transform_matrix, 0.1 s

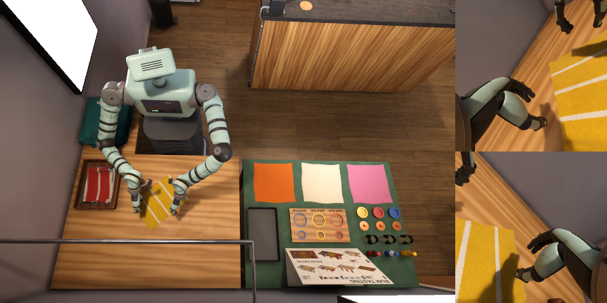R 534 -135 95, 8 1 -100, 99 -6 8, 44, tips 12 11 105, 18 68 105, 4 68 105. L 540 64 93, 2 -1 -100, -94 35 -2, 44, tips 13 -11 105, 18 -68 106, 3 -67 106. Base. Camera 758 288 1495, -37 4 -93, -1 100 4
right matrix: 0.060 0.995 0.084 0.534 0.998 -0.060 0.005 -0.135 0.010 0.083 -0.996 0.095; gripper: 0.044; thumb: 0.012 0.011 0.105; index: 0.018 0.068 0.105; middle: 0.004 0.068 0.105
left matrix: -0.349 -0.937 0.018 0.540 -0.937 0.349 -0.007 0.064 0.000 -0.020 -1.000 0.093; gripper: 0.044; thumb: 0.013 -0.011 0.105; index: 0.018 -0.068 0.106; middle: 0.003 -0.067 0.106
base: 0.000 0.000 0.000

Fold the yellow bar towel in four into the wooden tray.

right matrix: 0.164 0.984 0.066 0.511 0.987 -0.163 -0.009 -0.135 0.002 0.067 -0.998 0.093; gripper: 0.045; thumb: 0.013 0.011 0.105
left matrix: -0.426 -0.904 0.026 0.544 -0.905 0.426 -0.007 0.057 -0.005 -0.027 -1.000 0.092; gripper: 0.045; middle: 0.003 -0.068 0.106
